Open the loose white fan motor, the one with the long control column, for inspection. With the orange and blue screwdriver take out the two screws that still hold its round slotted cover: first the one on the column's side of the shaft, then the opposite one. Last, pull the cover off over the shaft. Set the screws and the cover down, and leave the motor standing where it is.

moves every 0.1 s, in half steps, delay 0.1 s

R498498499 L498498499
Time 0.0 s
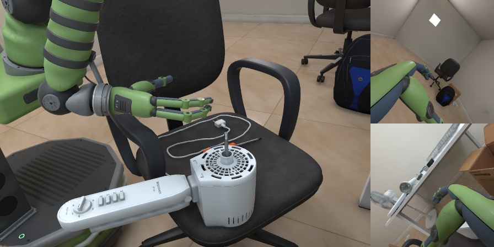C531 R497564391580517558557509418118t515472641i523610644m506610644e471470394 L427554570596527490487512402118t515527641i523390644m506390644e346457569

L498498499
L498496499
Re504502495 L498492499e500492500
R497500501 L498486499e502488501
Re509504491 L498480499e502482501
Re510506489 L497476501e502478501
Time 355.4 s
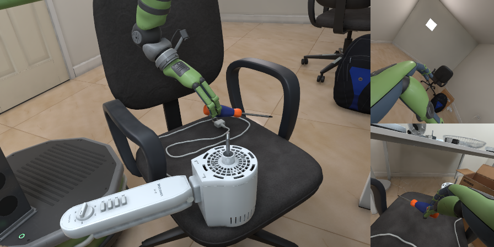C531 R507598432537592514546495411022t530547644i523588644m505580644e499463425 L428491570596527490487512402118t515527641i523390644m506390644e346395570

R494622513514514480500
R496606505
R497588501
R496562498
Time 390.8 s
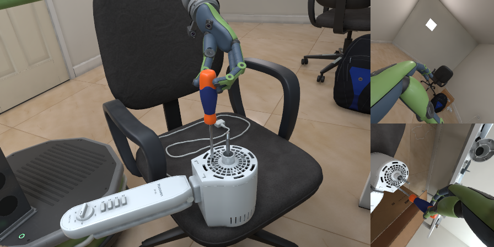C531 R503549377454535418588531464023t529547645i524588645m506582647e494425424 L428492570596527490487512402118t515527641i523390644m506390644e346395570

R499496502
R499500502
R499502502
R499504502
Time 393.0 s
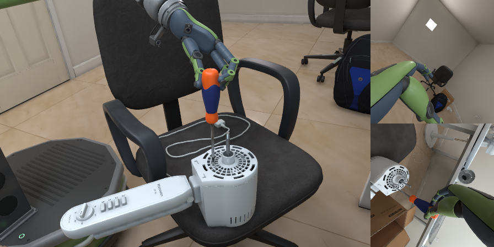C531 R503550376497534406595529507023t526547646i523588645m505582647e494427422 L427492570596527490487512402118t515527641i523390644m506390644e346395570

hold
hold
hold
R493512496502484505500
R489512495502472505500e497514479
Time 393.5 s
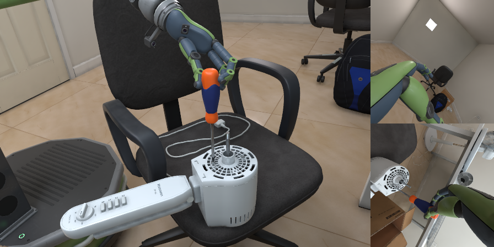C531 R503550376500534406595529510023t526547646i523588645m505582647e494427421 L427492570596527490487512402118t515527641i523390644m506390644e346395570

R487512491502460505500
R486512489502456505500
R487512489502454505500
R487512489500454504500
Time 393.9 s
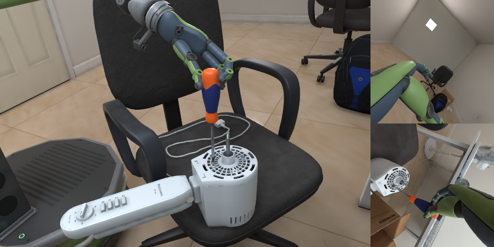C531 R503550375515534407592529526022t528548645i523588645m504582647e494429418 L427491570596527490487512402118t515527641i523390644m506390644e346395570

R489512490500462504500
R488510492500472504500
R492510494500478504500
R494510495499482506500
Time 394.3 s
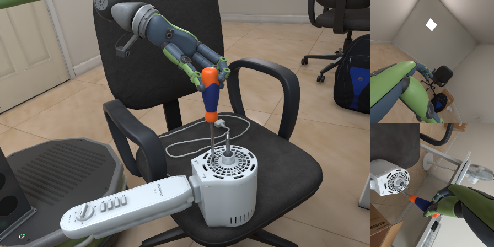C531 R504550374534534413585529545019t529551645i522588645m504581647e493431415 L427491570596527490487512402118t515527641i523390644m506390644e346395570

R494510495500482504500
R494510495500482504500e496510485
R493510492500474504500
R493510492500468504500
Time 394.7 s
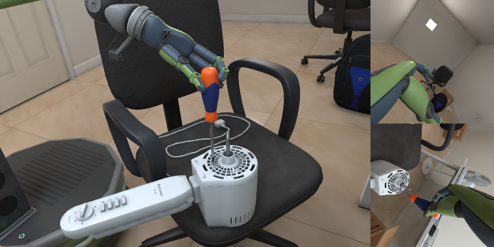C531 R504550373542534416580529552018t529551645i522588645m504581647e493432413 L427492570596527490487512402118t515527641i523390644m506390644e346395570

R493510492499472506500
hold
hold
hold
